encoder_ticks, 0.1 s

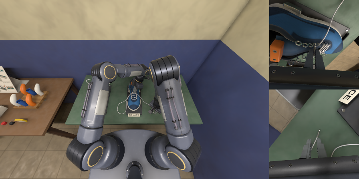R joints -37 58 -42 126 61 17 -9, 350 -173 56, 0 0 -100, 66 75 0, 14. L joints -21 67 13 66 -37 81 157, 499 0 152, -18 28 -94, -94 -34 8, 4. Torso joints 580. Base. Head 0 54. Camera 47 -1 804, 59 0 -81, 0 -100 0
1633,2703,1573,3480,2746,2237,1940,14,1808,2814,2193,2801,1623,2968,3839,4,580,0,0,2048,2048,2662

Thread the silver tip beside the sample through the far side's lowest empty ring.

1653,2655,1545,3488,2648,2251,1814,14,1824,2797,2208,2832,1620,2916,3826,0,579,0,0,2048,2048,2662
